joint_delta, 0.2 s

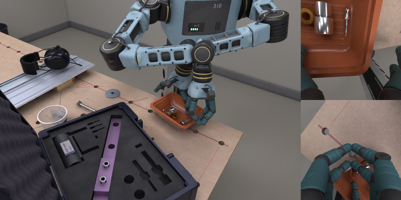R joints 66 39 -66 108 -121 97 -27, 506 -139 68, 28 -1 -96, -4 -100 0, 0, tips 19 -5 131, 19 8 131, -19 8 131, -19 -8 131. L joints 93 -11 -104 84 -83 67 -50, 328 -177 16, -6 -16 -99, -80 -58 14, 112, tips 19 82 121, 19 -82 121, -19 -82 121, -19 82 121. Torso joints 692. Camera 1071 -423 606, -78 16 -60, 19 98 2

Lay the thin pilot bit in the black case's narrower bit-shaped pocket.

R514496508496513514497500t500503499i500495498m500496498r500504498 Lt500501500i500500501m500500499r500500500
